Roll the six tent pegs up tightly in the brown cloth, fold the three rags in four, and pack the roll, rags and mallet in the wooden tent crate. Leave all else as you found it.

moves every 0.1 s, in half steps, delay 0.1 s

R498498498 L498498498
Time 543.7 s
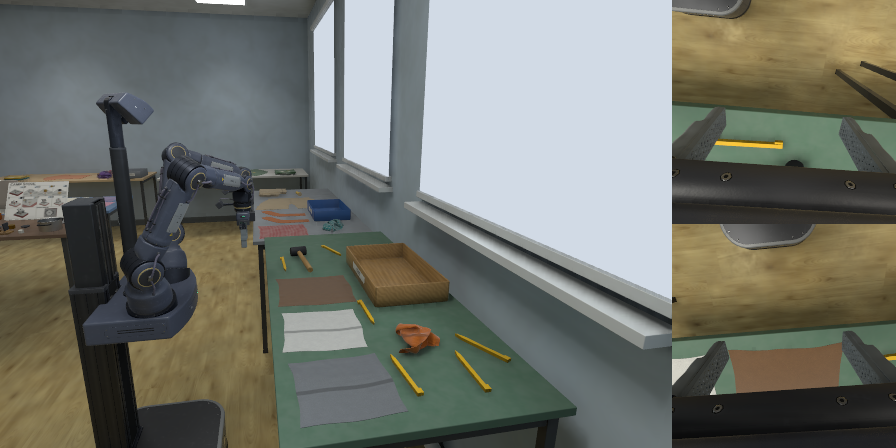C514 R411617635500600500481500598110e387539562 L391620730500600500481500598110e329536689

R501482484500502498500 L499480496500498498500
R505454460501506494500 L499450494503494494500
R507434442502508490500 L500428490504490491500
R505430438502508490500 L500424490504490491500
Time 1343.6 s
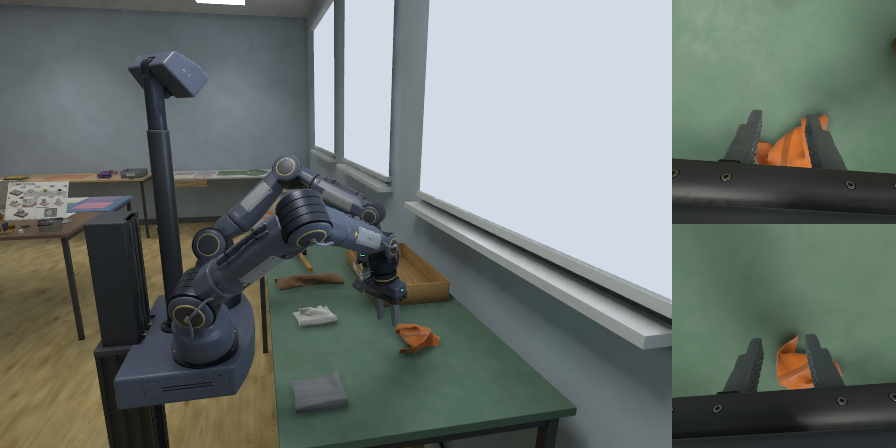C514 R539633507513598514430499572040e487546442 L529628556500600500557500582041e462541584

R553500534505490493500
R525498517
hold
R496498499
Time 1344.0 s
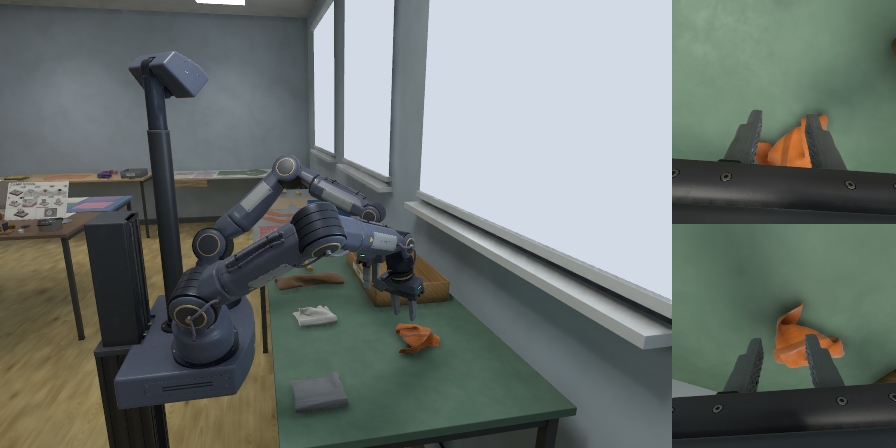C514 R551633514516597519425500566040e492552446 L529628556500600500557500582041e462541584

hold
R498504502500504498500 L495500503498506498500
R495514505503510496500 L490500508493518495500
R492520509503514496500 L487498514487526492500
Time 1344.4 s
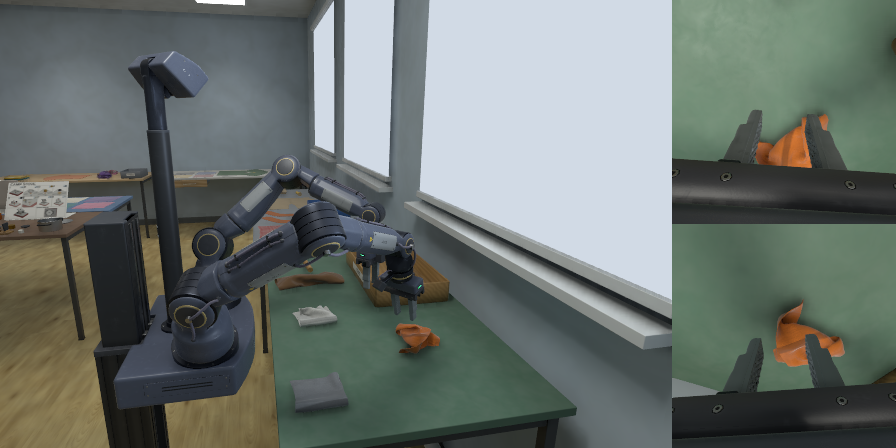C514 R551634514517597519426500567040e492552446 L529628556500600499558500581041e461540585

R494522511503516494500 L485498516486528489500
R494522511503516494500 L485498516486528489500e477502547
R494522509503516494500 L485500514487530492500e479506547
R494522509503514494500 L485500514487530492500
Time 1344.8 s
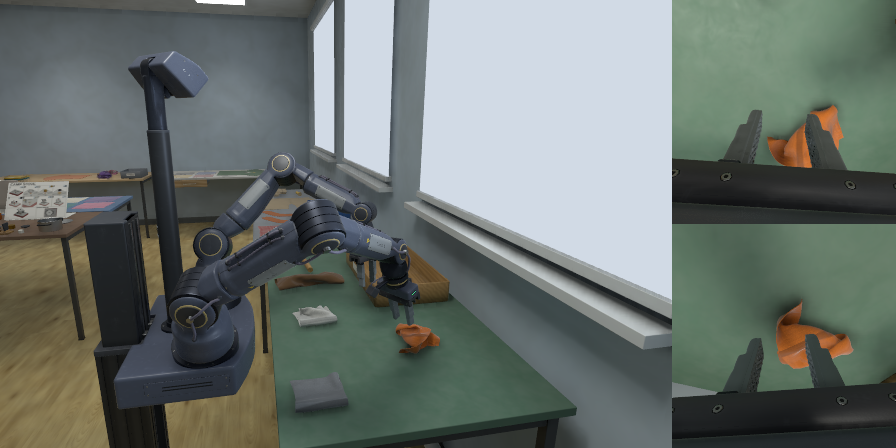C514 R550639516522596519434501575040e492551448 L526628559506599489574503568041e456539593

R494524509505516495500 L485498514487530492500
R494522509505516495500 L483498513487528492500
R495522507503516494500 L483498513485528491500
R494522509503514496500 L485500514485528491500
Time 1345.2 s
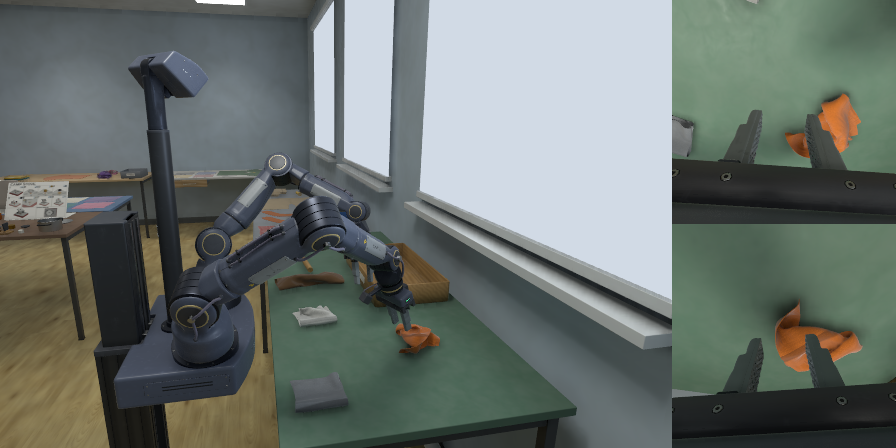C514 R549644518528594519443501582040e492550452 L524628562508597478587504550041e451540602

R494522509503514496500e505504517 L485498514487528492500
R494522509503516494500e505504519 L483498513487528492500
R495522507503516494500e502500525 L481498513485528491500
R495522507503516494500 L481502515481522490500
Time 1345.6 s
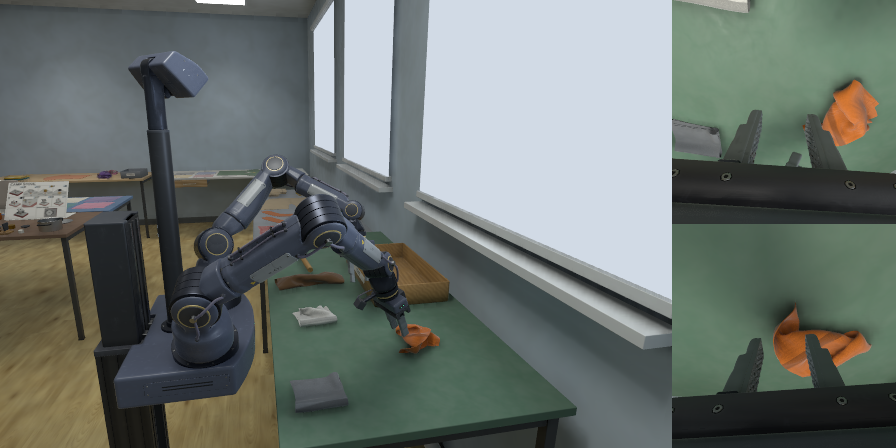C514 R548649520533593517453501588040e493550456 L521628565509594467595502530041e447543610

R499522508503516496500 L479504516475512491500
R500524510503516496500 L477506516469504492500
R501526508501516496500 L476506518467500494500
R501524506501516496500 L476504518467498494500
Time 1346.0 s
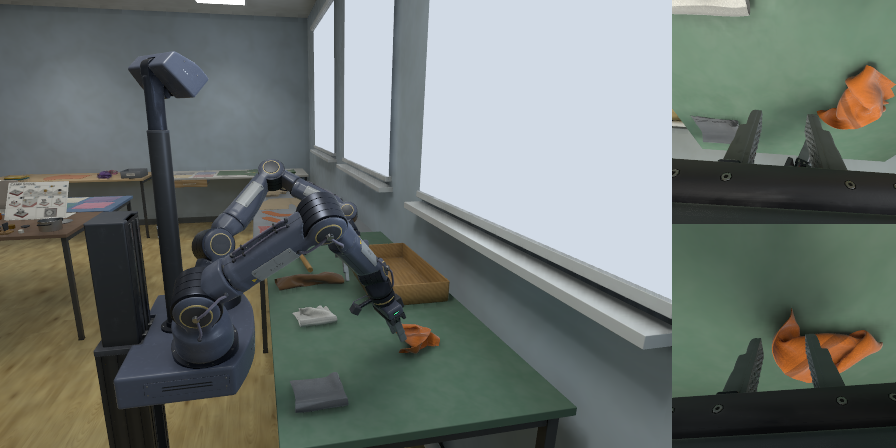C514 R548654522538592515463500593040e493550463 L517629569511586450598499520041e441548620

R501524506501516496500 L476504518467498494500
R501524506501516496500 L477504516467500494500
R501526508501516496500 L477504516469500494500
R501520506502512498500 L483502513474500495500
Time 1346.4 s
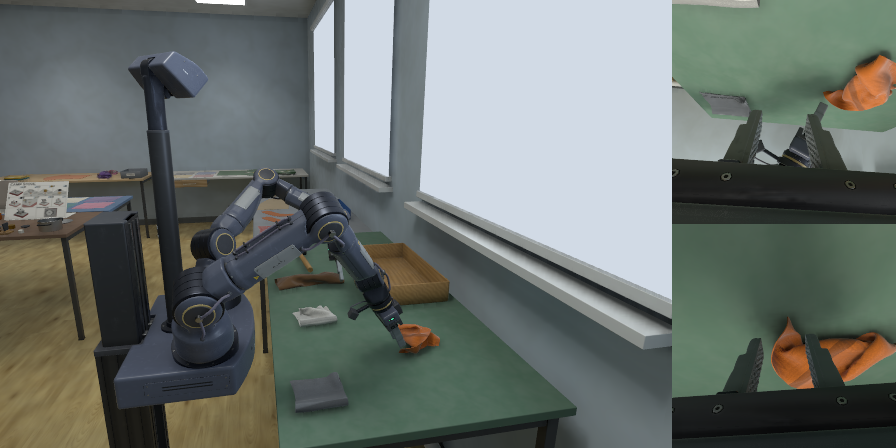C514 R548660524541590510475501597040e494552471 L512630573514571431598500520041e433558630

L491498506
R501500496500502500500 L496498499
hold
hold
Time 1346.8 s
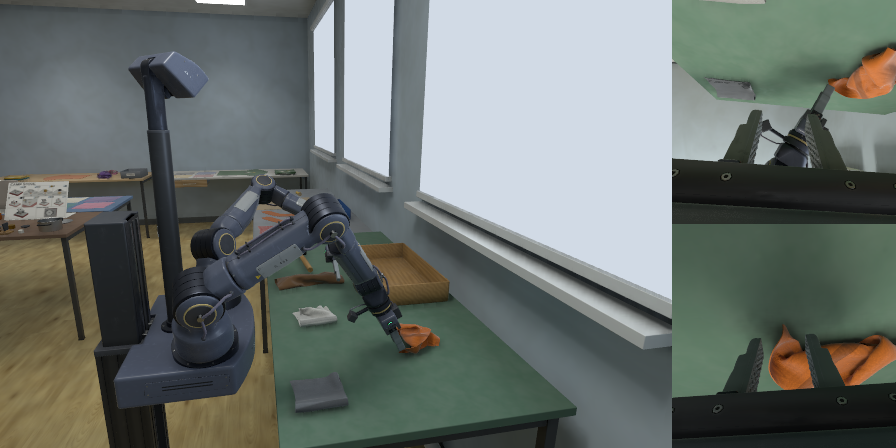C514 R549663525543590508480500598040e495553474 L510631575516562423598500520041e430563635

hold
hold
L499498496
hold
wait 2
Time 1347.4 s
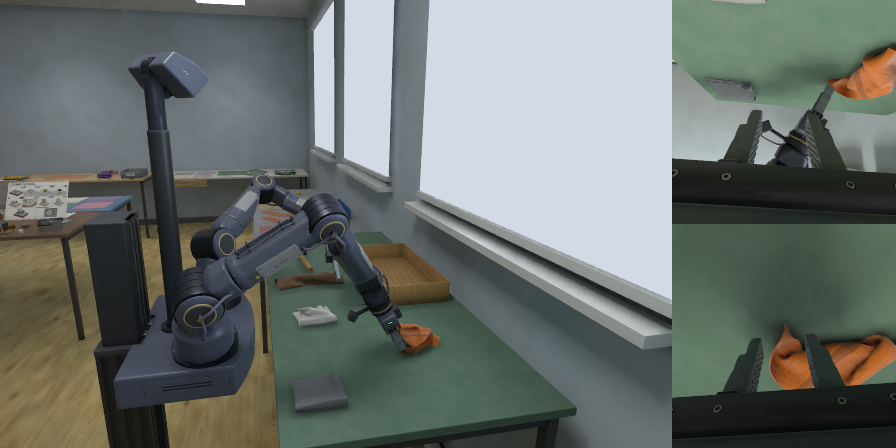C514 R549663525543590508480500598040e495553474 L510631575516562423598501520041e430563635

R498500498
R500506498
R502510498
R502510500
R502510500
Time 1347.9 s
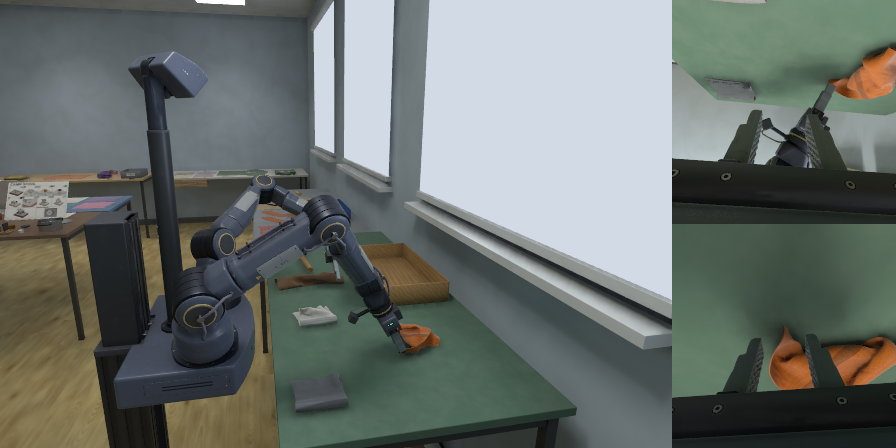C514 R550664525543590508480500598040e495554474 L510631575516562423598501520041e430563635

R502510500
R502510498
R502508498
R502508498
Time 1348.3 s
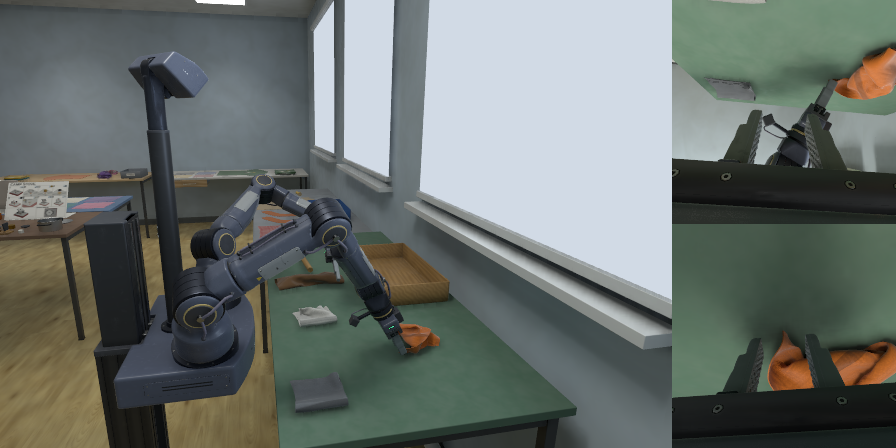C514 R550667525543590508480500598040e496556475 L510631575516562423598501520041e430563635

R504510499
R504510499
R502508500
hold
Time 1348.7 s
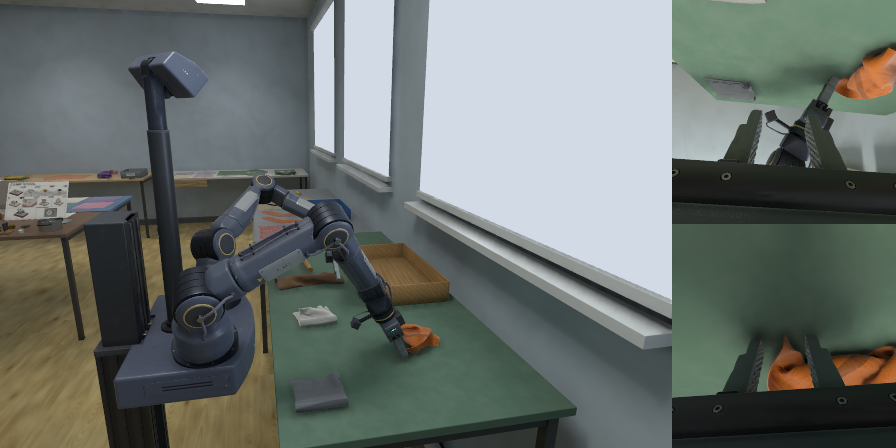C514 R551669525543590508480500598040e497558476 L510631575516562423598501520041e430563635

hold
R498498498
hold
hold
R499498496
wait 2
